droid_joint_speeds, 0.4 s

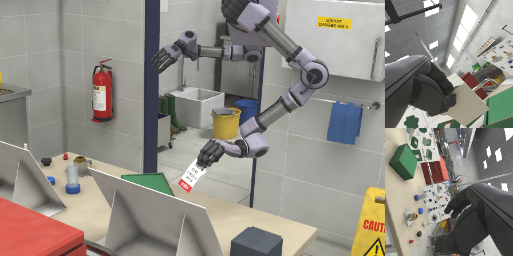R joints -11 42 109 -82 54 72, 416 -219 382, 61 28 -74, -7 95 30, 49, tips 15 15 124, 23 79 126, 5 79 125, -14 80 122, -35 80 109. L joints -57 3 105 54 55 -36, 120 401 199, 61 50 -62, -48 -39 -79, 0, tips 15 -42 123, 21 -52 125, 5 -52 124, -11 -47 120, -29 -50 109. Torso joints 792. Base. Camera -114 2059 857, 15 -94 -30, -98 -17 4

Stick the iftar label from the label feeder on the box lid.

[0.01, -0.01, 0.00, -0.01, 0.01, 0.00, 0.49, 0.000, 0.000, 0.000, 0.000, 0.000, 0.000, 0.000, 0.000, 0.000, 0.000, 0.000, 0.000, 0.000, 0.000, 0.000, 0.00, 0.01, 0.00, 0.01, 0.00, -0.01, 1.00, 0.000, 0.000, 0.000, 0.000, 0.000, 0.000, 0.000, 0.000, 0.000, 0.000, 0.000, 0.000, 0.000, 0.000, 0.000, 0.000, 0.018, -0.091, -0.266]
